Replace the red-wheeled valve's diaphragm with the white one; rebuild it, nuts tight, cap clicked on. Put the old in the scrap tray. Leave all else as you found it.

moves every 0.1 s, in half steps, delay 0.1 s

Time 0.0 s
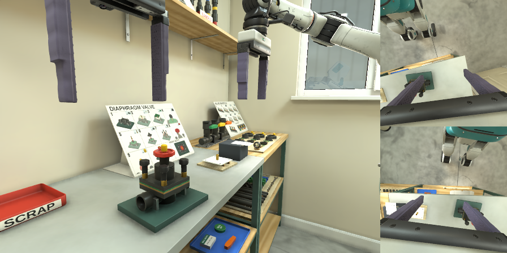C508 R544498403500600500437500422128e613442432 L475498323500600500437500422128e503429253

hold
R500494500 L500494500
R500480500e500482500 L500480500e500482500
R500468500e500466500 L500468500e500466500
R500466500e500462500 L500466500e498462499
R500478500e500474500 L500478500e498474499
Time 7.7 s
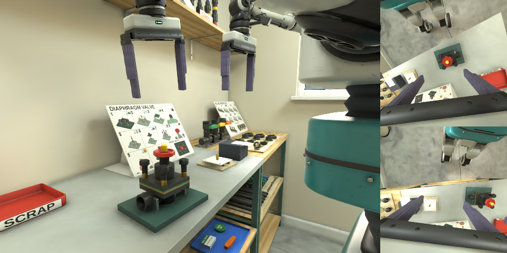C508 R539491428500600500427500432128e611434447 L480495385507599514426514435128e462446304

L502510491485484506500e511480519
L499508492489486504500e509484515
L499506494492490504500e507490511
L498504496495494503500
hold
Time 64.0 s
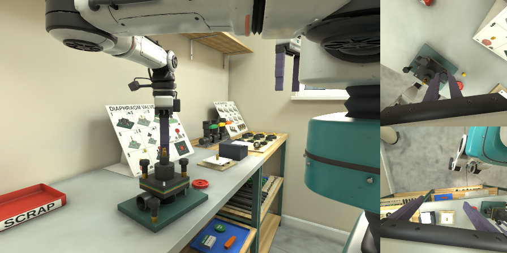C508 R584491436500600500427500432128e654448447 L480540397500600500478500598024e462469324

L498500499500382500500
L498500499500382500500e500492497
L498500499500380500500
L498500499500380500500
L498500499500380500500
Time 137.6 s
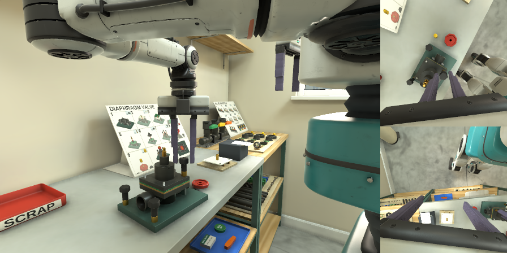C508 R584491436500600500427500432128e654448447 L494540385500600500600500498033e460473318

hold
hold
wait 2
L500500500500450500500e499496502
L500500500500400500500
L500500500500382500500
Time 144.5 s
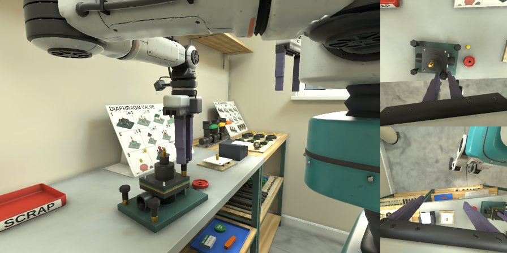C508 R584491436500600500427500432128e655448447 L494540385500600500534500594024e460473318

L498498499500382500500
L497498497500380500500e498496499
L497498497500380500500
L497496497500380500500
Re498500499 L498496496500380500500e500496497
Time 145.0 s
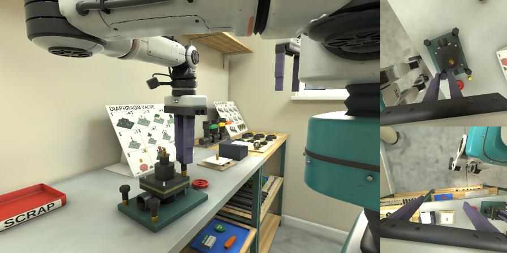C508 R584491437500600500427500432128e655448447 L494540386500600500431500572024e460472318

L498496496500380500500
L498496496500382500500
L498496496500382500500e500494497
L501496496501380498500
L501494496501380498500
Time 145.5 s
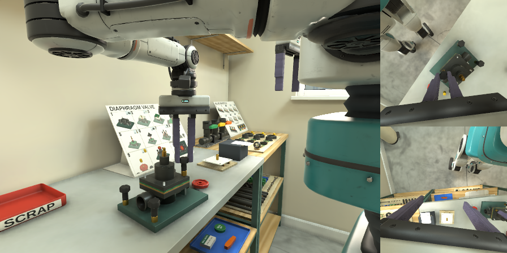C508 R584491437500600500427500432128e655448447 L494540386500600500405500469024e460472318

L501494496500382497500e500496497
L501494496500382497500
L501498498498382499500
L501500498498382499500
L501500498500380500500e500498500
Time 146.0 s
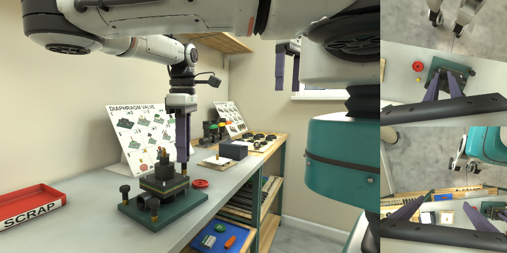C508 R584491436500600500427500432128e654448447 L494539385500600500486500401024e460471318

L500500500500388500500
L500500500500430500500
hold
hold
L500500500500500500500
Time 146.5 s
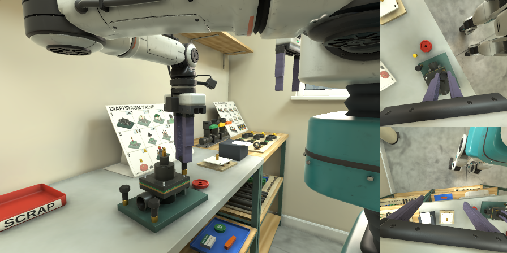C508 R584491436500600500427500432128e655448447 L494539385500600500558500419024e460471318

hold
L502498501500502500500
L502486501500512500500
L502470501500526500500
L506464502500548500500e502480504
L512464507500566500500e504480511
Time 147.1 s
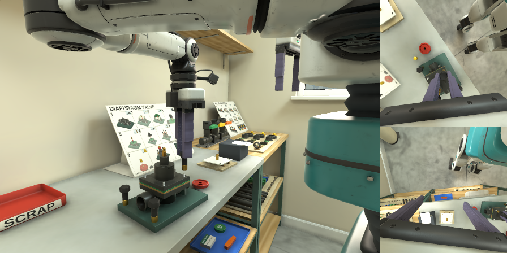C508 R584491436500600500427500432128e655448447 L494535385500600500546500411024e460470318

L531480515500580500500e510486529
L546500522500588500500
L546520522500592500500
L538534520500594500500
L522552510500598500500
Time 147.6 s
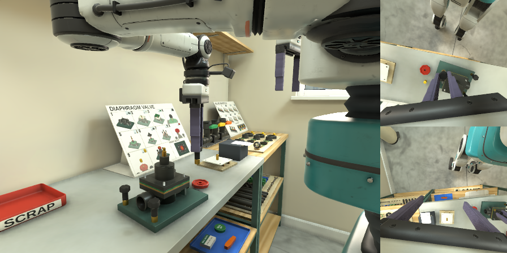C508 R584491436500600500427500432128e654448447 L504534390500600500469500405024e463469326

L507568503500602500500e504532508
L500572500500600500500e502532501
L500568500503592500500e501530498
L500554500503570500500e501524498
L500538500502546501500e502516501
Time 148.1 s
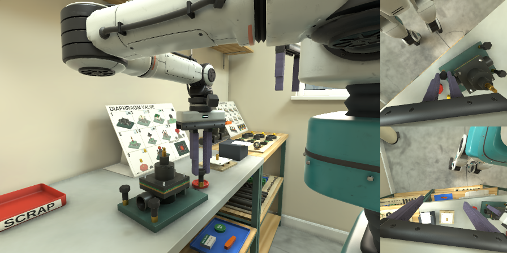C508 R584491436500600500427500432128e655448447 L506552391500600500406500465024e464477329

L500524500500524500500
L500516500
hold
L500502500500500500510
hold
hold
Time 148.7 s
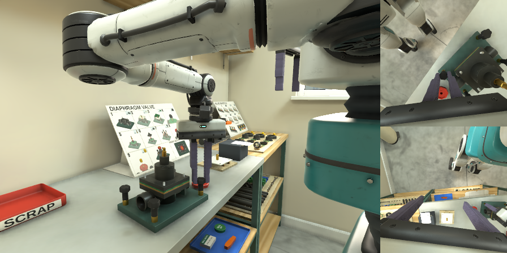C508 R584491436500600500427500432128e654448447 L505556391500600500402500480024e464480329

hold
hold
hold
hold
L500480500
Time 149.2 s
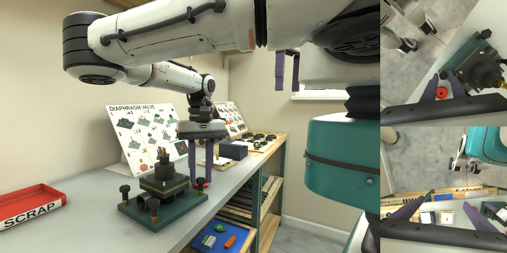C508 R584491436500600500427500432128e654448447 L505557391500600500402500480034e464480329

L500456500
L500428500
L498410499500498500500
L490402497500492500500
L478404495500484500506e497444487
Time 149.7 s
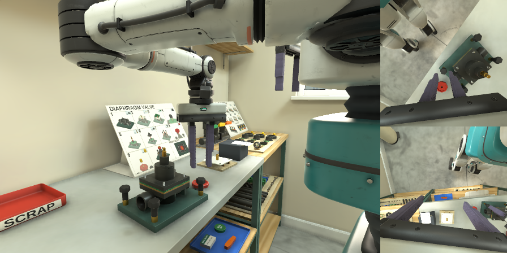C508 R584491436500600500427500432128e654448447 L505542391500600500402500479034e464473328

L453418488500464500500e491454470
L431438480498446499500e487470456
L416462476498436499500
L415484478499436502500
L434510483499450502500
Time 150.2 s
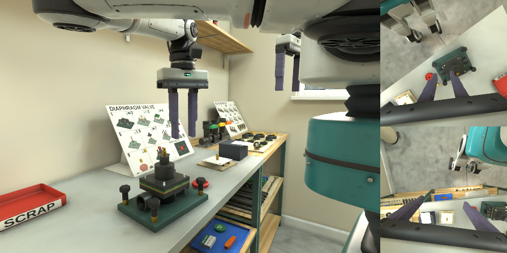C508 R584491436500600500427500432128e655448447 L491523387500600500417501444040e461464318

L458532489500466500500
L478548495500484500500
L493550499
L500538500
L500522500500500500500
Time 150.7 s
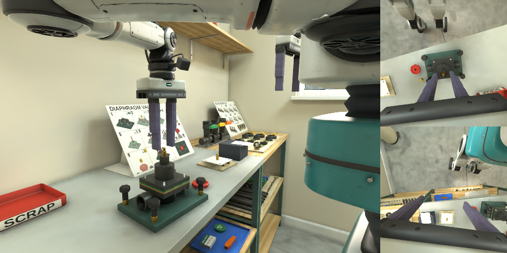C508 R584491436500600500427500432128e655448447 L481531384500600500436500424040e459468312

L500508500
hold
hold
L502512501
L502522501
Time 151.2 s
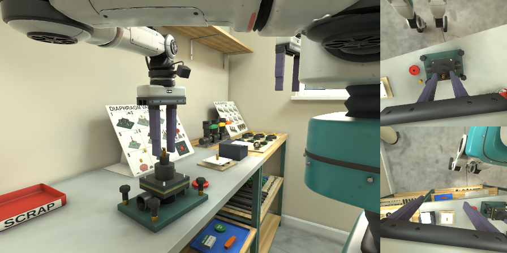C508 R584491436500600500427500432128e655448447 L481534384500600500436500423040e459469312

L500526500
L500522500
L500516500
L500510500
L500506500
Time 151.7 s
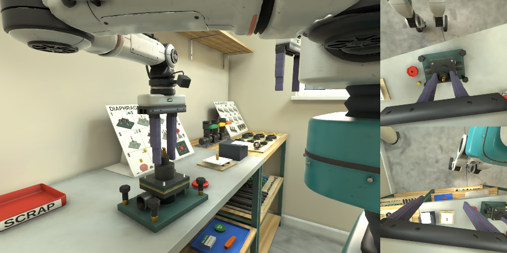C508 R584491436500600500427500432128e655448447 L481539384500600500436500424040e459472312

hold
hold
L500500500500500500475
hold
hold
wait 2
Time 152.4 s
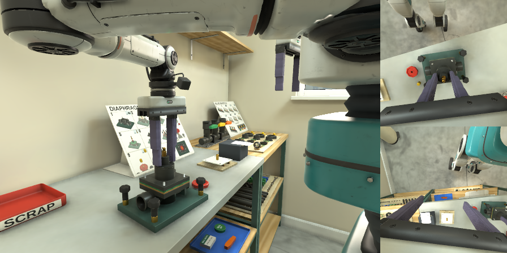C508 R584491436500600500427500432128e655448447 L481540384500600500436500424034e459472312

hold
L500496500
Re500502500 L500478500e500482500
L500456500
L500438500
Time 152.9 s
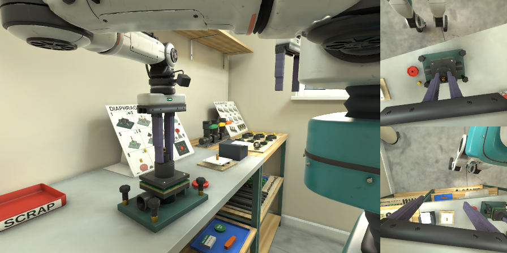C508 R584491436500600500427500432128e655448447 L481537384500600500436500424024e459471312

L500428500
L502424501
L502422501
L497426503
L489434507
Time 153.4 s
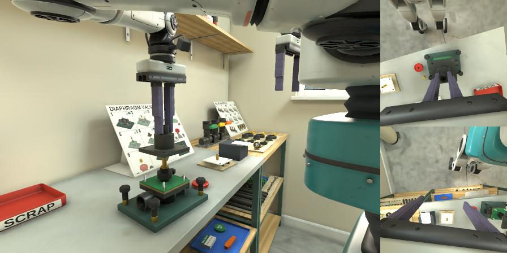C508 R584491436500600500427500432128e654448447 L481518385500600500435500424024e460463313

L475456518
L456482532e508484522
L440510546
L428528555
L425548555
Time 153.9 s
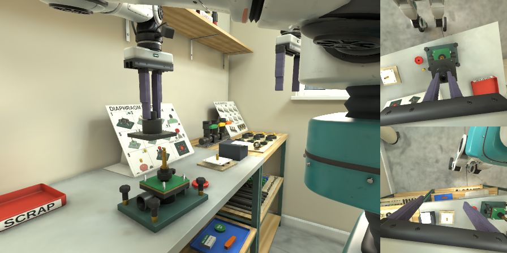C508 R584491436500600500427500432128e654448447 L470512393501600499436500424024e462459318

L429562550
L435572548
L442578543
L459590531e511536527
L475600518
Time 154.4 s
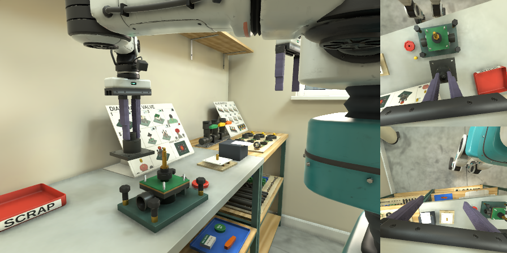C508 R584491436500600500427500432128e654448447 L453530405501600500436500423024e465467331

L489602507
L497598500
L500576500
L502552501
L502530501
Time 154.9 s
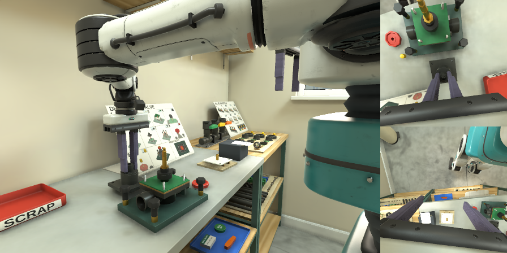C508 R584491436500600500427500432128e655448447 L450554407500600500435500424024e467479334

L500518500
hold
L500502500500500500516
L500500500
hold
hold
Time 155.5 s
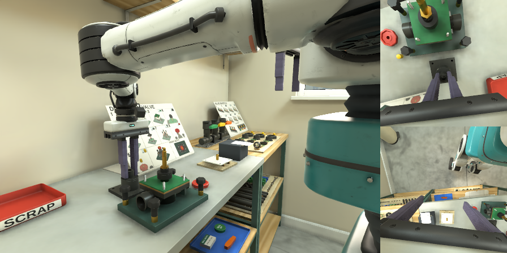C508 R584491436500600500427500432128e655448447 L450558407500600500436500424024e467481334

hold
hold
hold
hold
L500482500
L501462498e495474493
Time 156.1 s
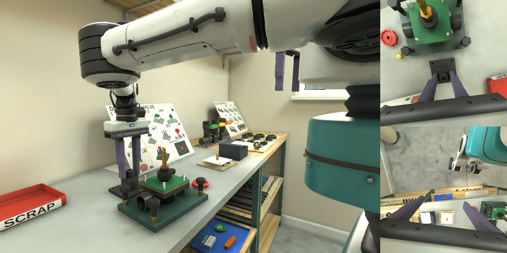C508 R584491436500600500427500432128e655448447 L450558407500600500435500424040e467481334

L505442497
L513430490500500500516
L530432478
L547442464
L560450454
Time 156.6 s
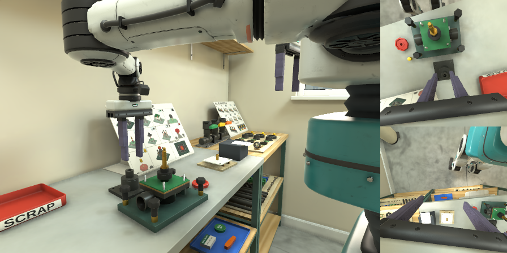C508 R584491436500600500427500432128e655448447 L455541403500600501435500424040e464473329

L567454449e484472453
L570456448
L570456448
L563460453
L553468460
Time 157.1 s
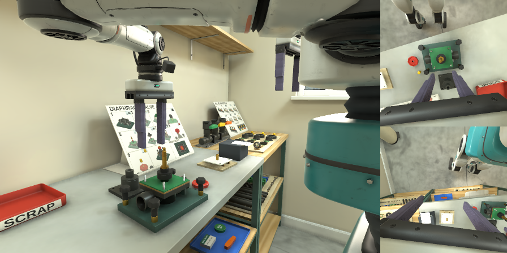C508 R584491436500600500427500432128e654448447 L473529390499600501435500424056e460467316

L538486472
L525504482
L513512490
L504512498
L502508501
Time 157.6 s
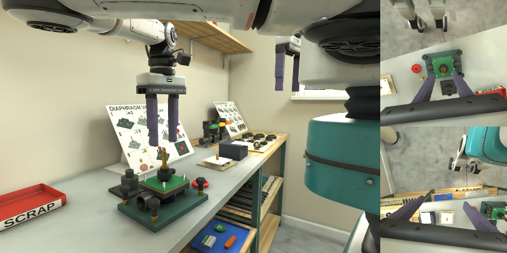C508 R584491436500600500427500432128e654448447 L481527384500600500436500424056e459466312

hold
hold
hold
L500520500
L500542500
L500562500
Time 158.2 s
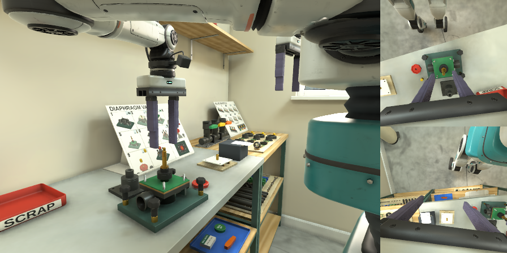C508 R584491436500600500427500432128e654448447 L481530384500600500435500424056e459467312

L500572500e499528502
L500568500e500524500
L500556500e500518500
L500538500e502516504
L500522500
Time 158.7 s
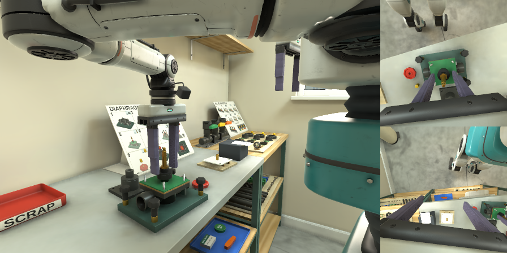C508 R584491436500600500427500432128e654448447 L481547384500600500435500424056e459474312

L500510500
hold
hold
L500498500500498500475
L500500500
hold
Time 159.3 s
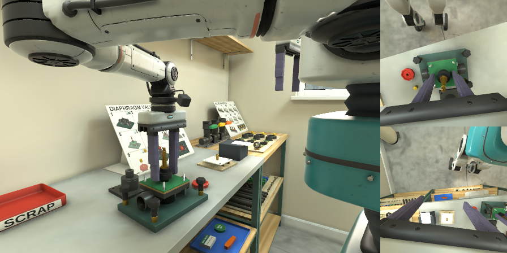C508 R584491436500600500427500432128e655448447 L481550384500600500436500423056e459476312

hold
hold
hold
L500488500
L500468500
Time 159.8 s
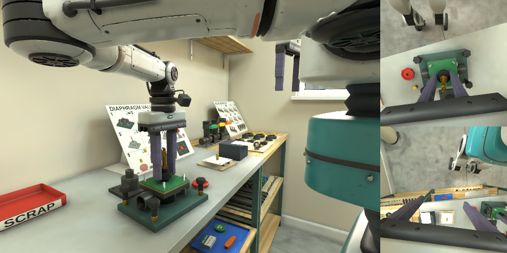C508 R584491436500600500427500432128e655448447 L481550384500600500436500423040e459476313

L493452499
L482450501
L459466500
L433494500
L414516498
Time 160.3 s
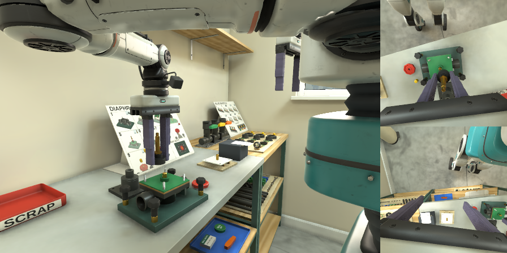C508 R584491436500600500427500432128e655448447 L474540384500600500436500423040e459472311

L402528498
L396528498
L393528499500500503500e500506503
L400532499e502506514
L412540501
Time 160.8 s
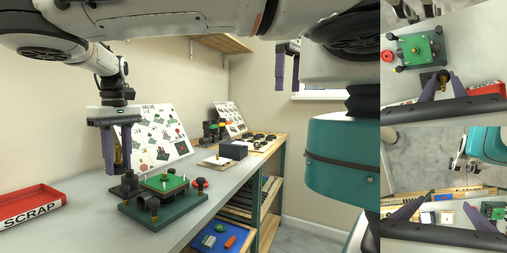C508 R584491436500600500427500432128e655448447 L447547384501600500436500423040e459475309

L436558500
L464578500
L486580502
L497564500
L500544500
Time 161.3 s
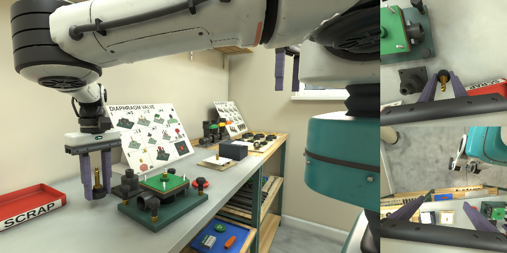C508 R584491436500600500427500432128e655448447 L436565383500600500436500423040e460482314

L502526501
L502514501
hold
L500500500500500500517
L500500500
hold
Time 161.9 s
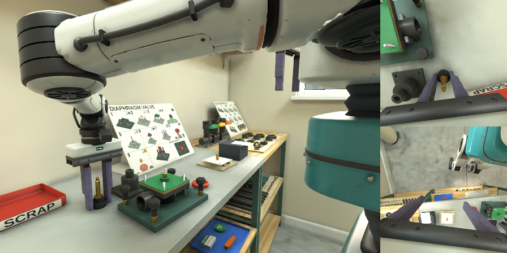C508 R584491436500600500427500432128e655448447 L436570383500600500436500423040e461485315

hold
hold
hold
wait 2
L500482500
L500458500
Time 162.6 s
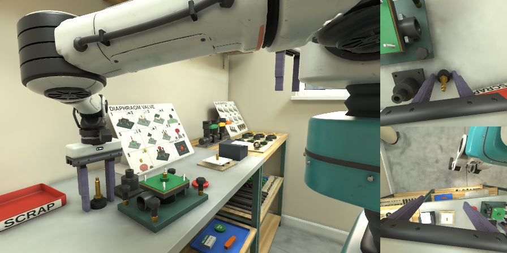C508 R584491436500600500427500432128e655448447 L436570383500600500436500423057e461485315

L500432500e492462491
L500414500
L503406500
L508410499500500500482
L526430500
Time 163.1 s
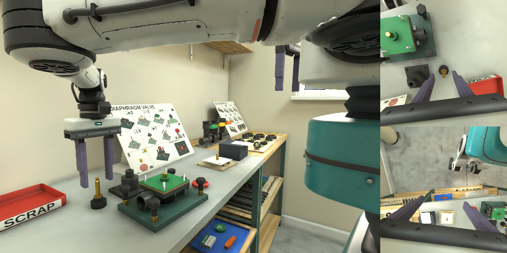C508 R584491436500600500427500432128e654448447 L436551383500600500436500423057e459477312

L546454501498500499500
L571476501
L591488502e499490492
L600494501e499492494
L602494500e500496500
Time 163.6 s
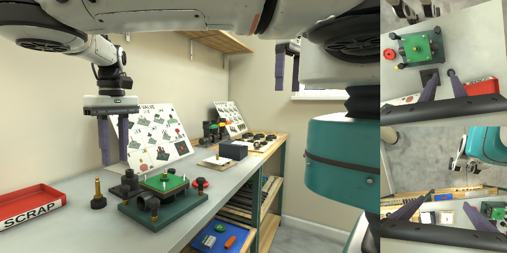C508 R584491436500600500427500432128e654448447 L451540384499600500436499423039e459472309

L601496502e501498506
L596498503e503494515
L578512502e502506514
L557526500e502514514
L533538501
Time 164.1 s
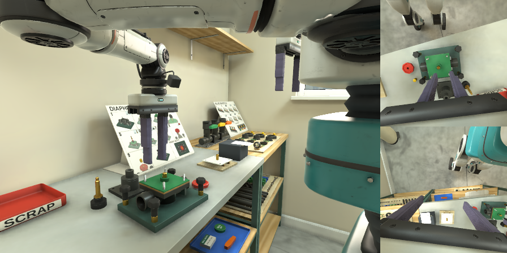C508 R584491436500600500427500432128e655448447 L476540384499600500436499423039e459471311

L513544500
L504534501
L500520500
hold
L500502500
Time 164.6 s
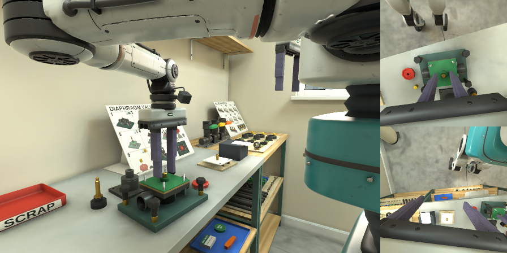C508 R584491436500600500427500432128e655448447 L481548384500600500436500423039e459475313

hold
hold
L500510500
L500518500
L500518500
L500512500
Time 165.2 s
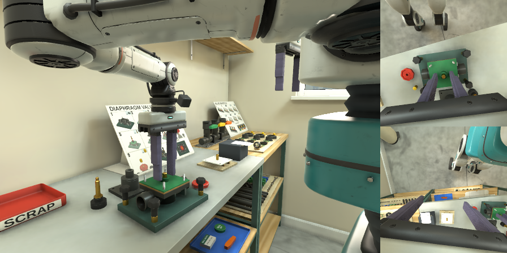C508 R584491436500600500427500432128e655448447 L481551384500600500436500423039e459476313

L500506500
hold
hold
L500500500500500500475
hold
hold
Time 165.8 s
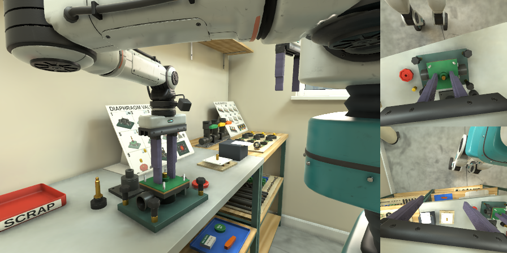C508 R584491436500600500427500432128e655448447 L481552384500600500436500423039e459477313

hold
hold
hold
L500490500
L500470500
L498448499
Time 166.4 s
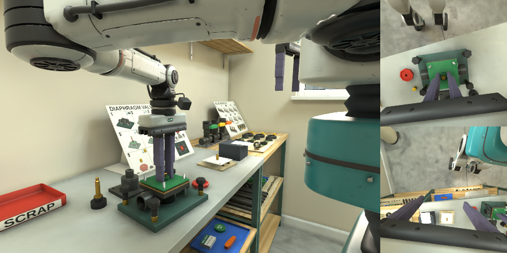C508 R584491436500600500427500432128e655448447 L481551384500600500436500423022e459477313

L495436496
L481444485
L465466470e495480462
L445488453e492488440
L430504441e494502428
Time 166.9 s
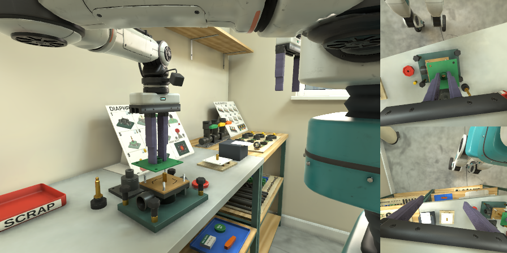C508 R584491436500600500427500432128e655448447 L475538380500600500436500423022e458471308

L420514433e498506419
L418518429e502504424
L423516433
L427520438
L441536449
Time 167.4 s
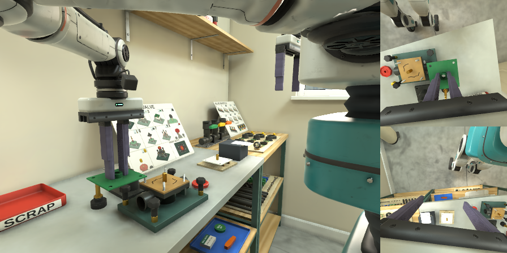C508 R584491436500600500427500432128e655448447 L455542361500600500436500423022e458472288

L462556467
L481574485
L494588495
L500584500
L500566500
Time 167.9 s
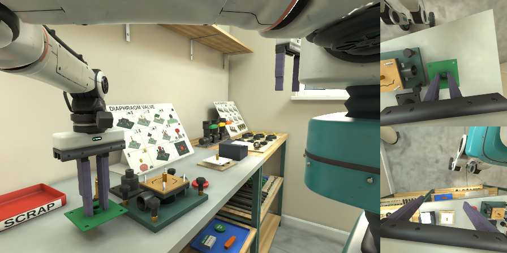C508 R584491436500600500427500432128e655448447 L447561355500600499436500423022e459478282

L499542502e499508507
L502524501
L500512500
hold
L500502500500500500516
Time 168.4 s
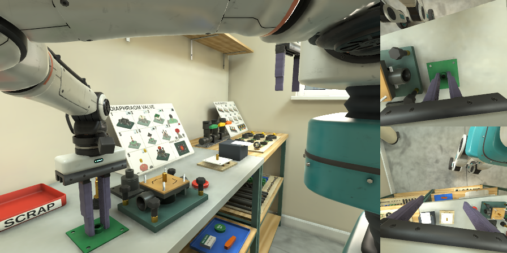C508 R584491436500600500427500432128e654448447 L447569355500600500436500423022e459481284

hold
hold
hold
hold
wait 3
L500480500
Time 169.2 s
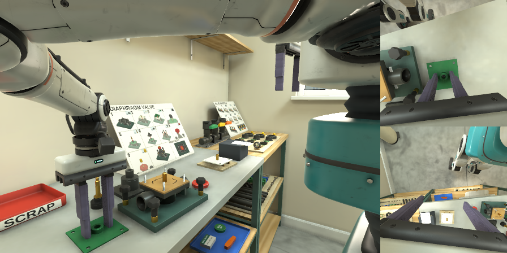C508 R584491436500600500427500432128e654448447 L447570355500600500436500423038e459481284

L500458500
L505434504
L513420513500500500490
L530424527
L549438542
